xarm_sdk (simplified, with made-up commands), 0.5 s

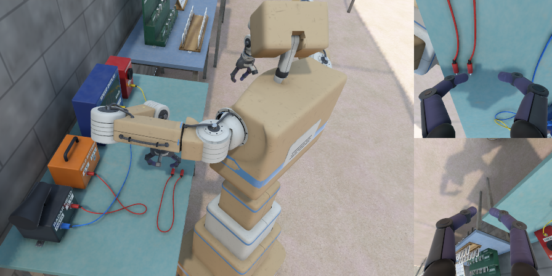R 376 -321 203, 23 -8 -97, 32 95 0, 23, tips 0 -20 146, 0 19 147. L 295 229 65, 7 -9 -99, 76 65 0, 51, tips 0 34 132, 0 -34 133. Base. Camera -320 732 1037, 44 -55 -71, -72 -69 8
right.set_servo_cartesian([375.9, -320.8, 202.7, 179.9, 14.2, 161.4])
right.set_gripper_position(152)
right.move_thumb(0.0, -19.8, 146.3)
right.move_index(0.0, 19.3, 146.7)
left.set_servo_cartesian([294.5, 229.2, 65.3, 179.9, 6.5, 130.6])
left.set_gripper_position(346)
left.move_thumb(0.0, 34.3, 132.2)
left.move_index(0.0, -33.6, 133.1)
base.move(0.0, 0.0, 0.0)

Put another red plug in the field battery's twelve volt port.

right.set_servo_cartesian([375.5, -320.7, 202.5, 179.9, 14.2, 161.4])
right.set_gripper_position(153)
right.move_thumb(0.0, -20.4, 146.3)
left.set_servo_cartesian([288.4, 203.6, 32.2, 180.1, 6.4, 124.0])
left.set_gripper_position(345)
left.move_thumb(0.0, 34.6, 132.7)
left.move_index(0.0, -33.6, 133.3)
base.move(0.0, -0.1, 0.0)
